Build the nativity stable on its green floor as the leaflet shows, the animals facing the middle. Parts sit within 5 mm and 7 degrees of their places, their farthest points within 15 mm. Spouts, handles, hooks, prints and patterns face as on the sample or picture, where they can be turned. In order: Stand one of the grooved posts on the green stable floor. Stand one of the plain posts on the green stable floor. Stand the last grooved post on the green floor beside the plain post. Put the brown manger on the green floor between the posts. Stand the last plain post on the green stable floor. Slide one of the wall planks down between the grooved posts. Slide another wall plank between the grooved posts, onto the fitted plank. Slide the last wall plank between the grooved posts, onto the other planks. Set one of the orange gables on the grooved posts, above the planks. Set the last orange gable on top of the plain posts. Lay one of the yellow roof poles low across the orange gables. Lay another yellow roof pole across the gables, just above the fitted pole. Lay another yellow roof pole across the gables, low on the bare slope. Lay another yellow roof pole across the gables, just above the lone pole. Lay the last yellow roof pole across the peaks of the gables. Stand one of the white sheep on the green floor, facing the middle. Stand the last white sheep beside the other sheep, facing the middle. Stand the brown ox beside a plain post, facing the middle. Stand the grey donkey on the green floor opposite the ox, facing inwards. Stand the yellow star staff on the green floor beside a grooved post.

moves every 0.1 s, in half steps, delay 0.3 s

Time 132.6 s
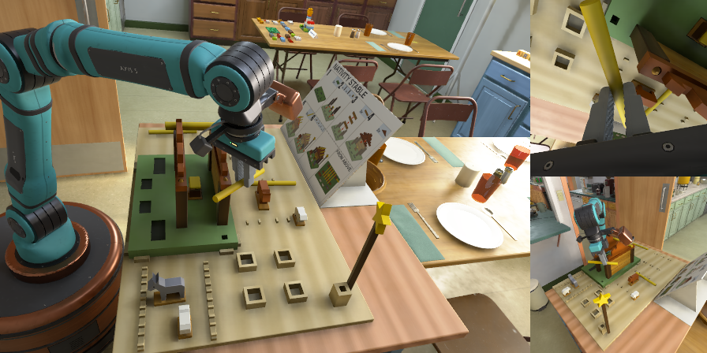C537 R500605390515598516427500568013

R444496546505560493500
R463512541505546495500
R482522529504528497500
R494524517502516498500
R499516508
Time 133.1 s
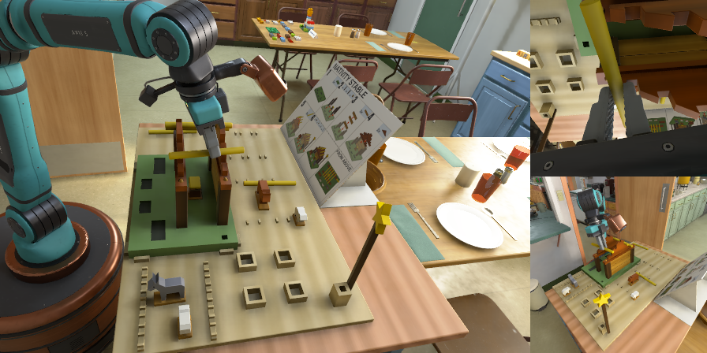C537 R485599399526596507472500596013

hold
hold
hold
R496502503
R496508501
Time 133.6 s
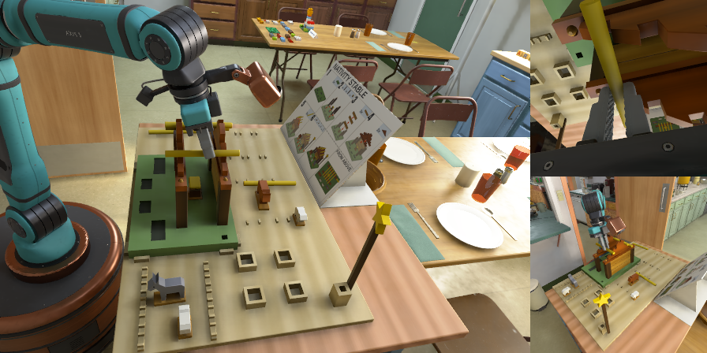C537 R484602401527596506479500598013

R496514501
R498516500
R498518502500498500500
R498518502
R498518502
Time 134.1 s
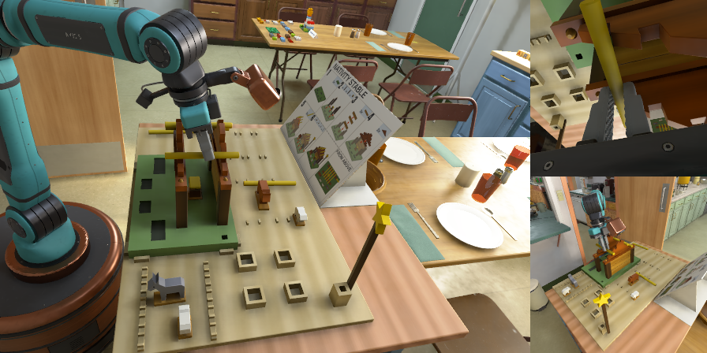C537 R484605401527596506479500598013

R498516502
hold
hold
R496500503
hold
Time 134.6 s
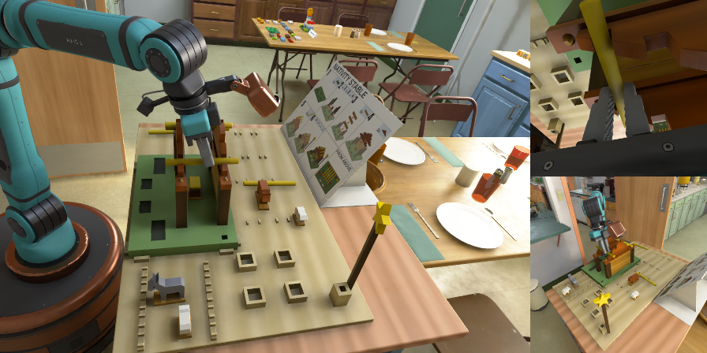C537 R484608401527596507478499598013

hold
R498500502500500500517
hold
hold
hold
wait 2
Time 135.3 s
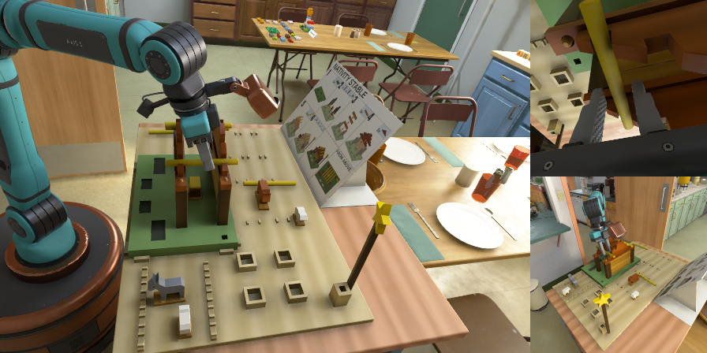C537 R484608401527596507478500597030

R494486501
R490474499
R486456502
R481444507
R474434530498500502500
R466430559499500506500
R457436599497498510500
R451448630496498513500
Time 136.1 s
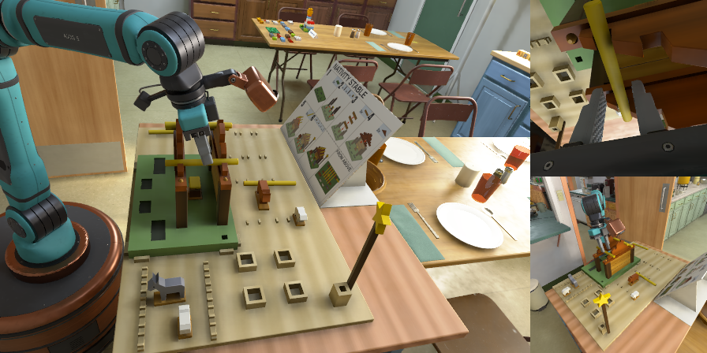C537 R482603401527596507478499597030

R447472653496498515500
R444496663496498515500
R444520665496498515500
R444542661496498515500
R443558657498498514500
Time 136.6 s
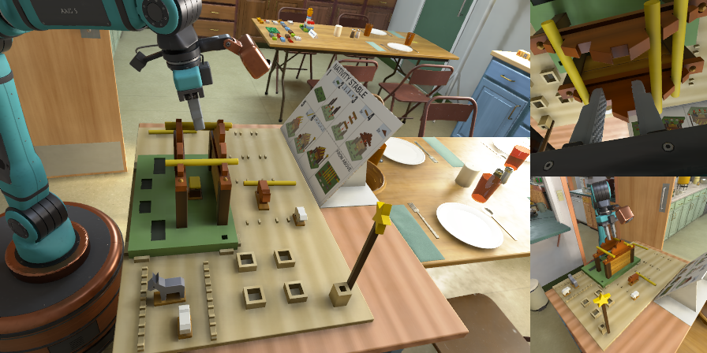C537 R475593421520598505477500597030

R443572653498498512500
R444584647500498512500
R443592641499498510500
R442602637499498510500
R442606631499498510500
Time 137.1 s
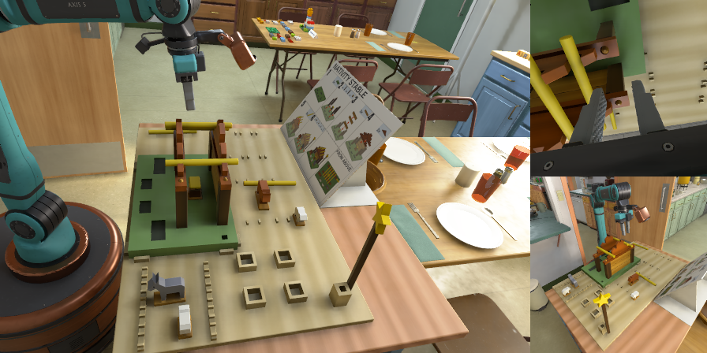C537 R464604454510599502476501597030

R441612627499498510500
R442616623499498508500
R443614613501498508500
R448610602501498506500
R455598583
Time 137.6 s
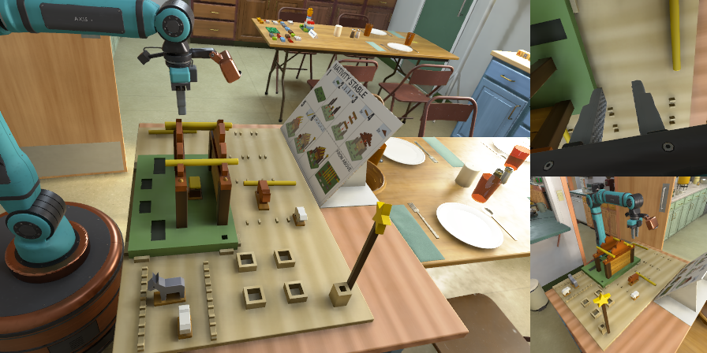C537 R455621477504600500475501597030

R464582564501500504500
R476560542
R485542524
R491524511
R495512505
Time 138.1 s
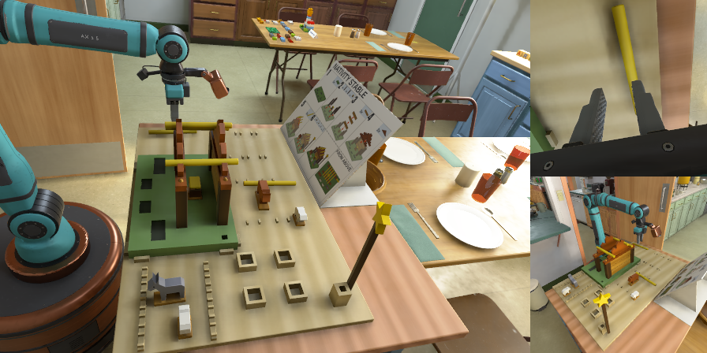C537 R446642494500600500474500596030

hold
hold
hold
hold
hold
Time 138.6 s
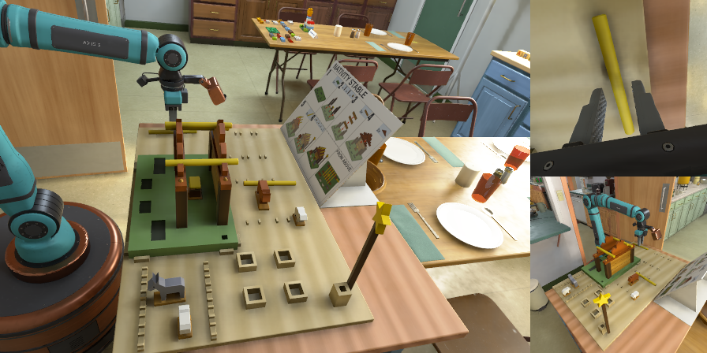C537 R445645496500600500474500597030

R500498498
R499498496
hold
R498498498
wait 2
R498510500
R498522498
R498532498
R498532498
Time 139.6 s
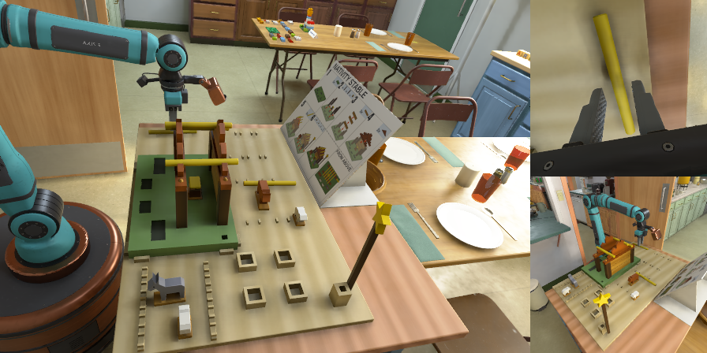C537 R445645496500600500474500597030

R496524501
R498512500
hold
hold
hold
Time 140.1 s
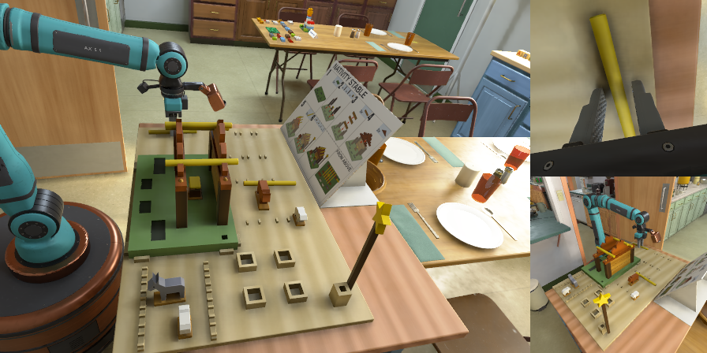C537 R445650496500600500474500597030

R498498500500500500470
hold
hold
hold
hold
R498498498
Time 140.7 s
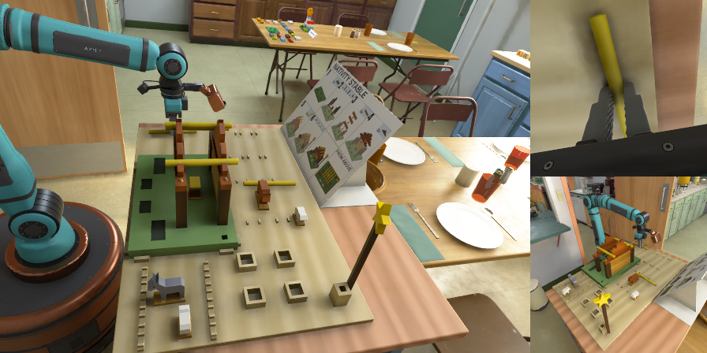C537 R445651496500600500474500596013

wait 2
R498486500
R498472498
R502444488
R506420473
R517396447
R526380424
R533374401
R537374388500502500500
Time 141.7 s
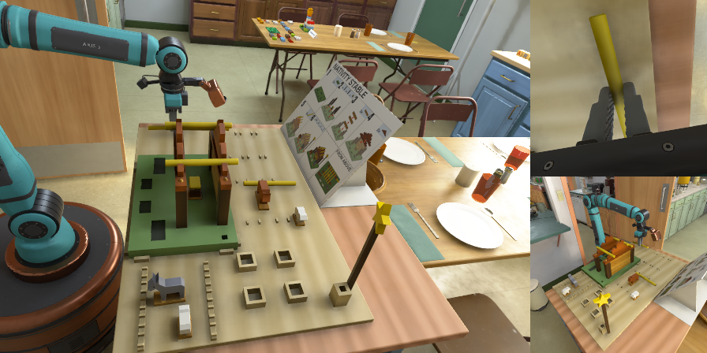C537 R446641493500600500474500596013

R537376378
R541380373498502500500
R542386369498502500500
R544390367
R545394362498502500500
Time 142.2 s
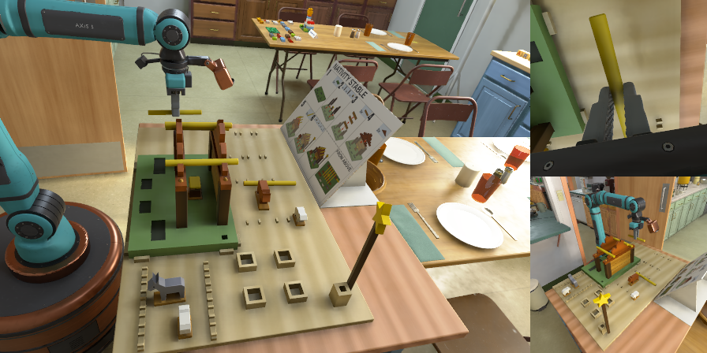C537 R453618473500600501474499597013

R547400360498502500500
R551406356
R552416351498504500500
R558430349
R563446346498504500500
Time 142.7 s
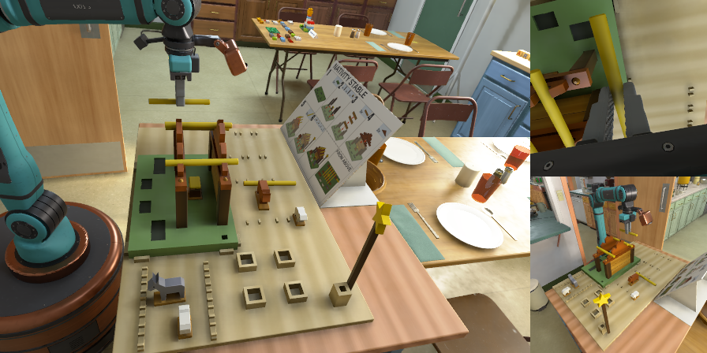C537 R461600450500600501476499597013

R566472351
R564500364498502500500
R554526392498502500500
R542544422
R524546454
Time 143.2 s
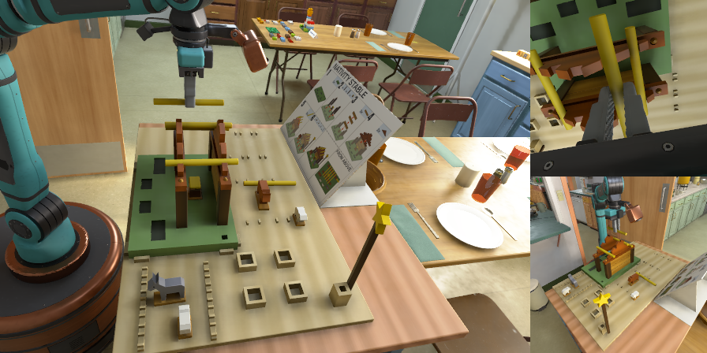C537 R473589420500600501478499597013

R511540478
R503524494
R500512500
hold
hold
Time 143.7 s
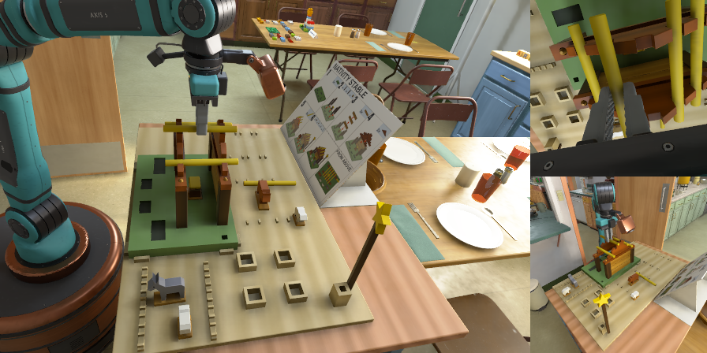C537 R479596409500600500478500598013

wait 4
R499496504
hold
hold
R498500502
R498504502
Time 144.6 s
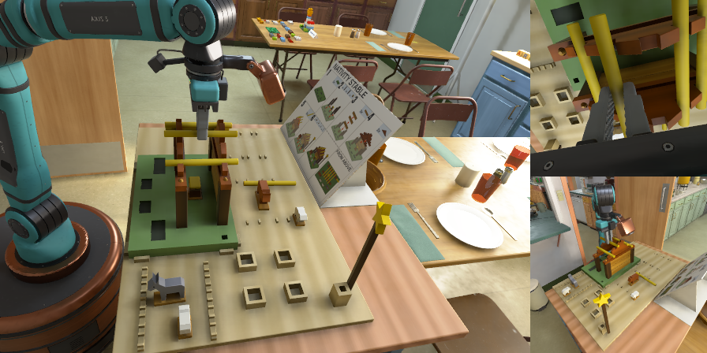C537 R479597409500600500478500598013

R498510502
R498514502
R498518502
R496520503
R496518503
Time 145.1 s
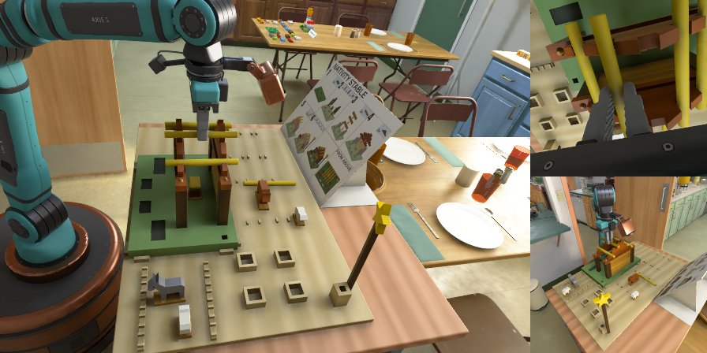C537 R479598409500600500478500598013

R496516503
hold
R498504502
hold
hold
